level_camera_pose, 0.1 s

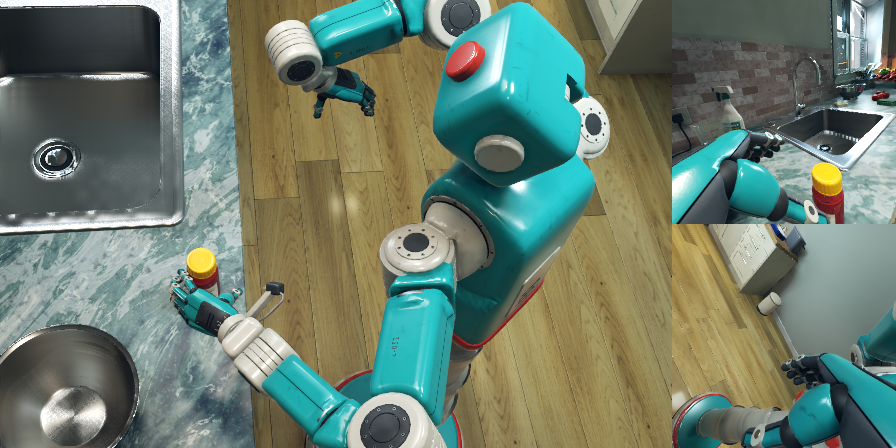R 81 816 683, 0 100 0, 94 0 35, 58, tips 10 -3 82, 14 65 82, 3 65 82, -8 65 80, -19 66 69. L -85 881 429, -6 63 77, 96 26 -14, 63, tips 10 8 81, 14 -69 82, 3 -70 83, -8 -70 80, -19 -69 68. Camera 1046, 8 85 51, 100 -9 0
R520704421500600500594500535058t500500500i500500500m500500500r500500500l500500500 L479720357494563577596526486063t500500500i500500500m500500500r500500500l500500500

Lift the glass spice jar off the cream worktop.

R520704421500600500599500488058t500499500 L479725356490552585597524497063
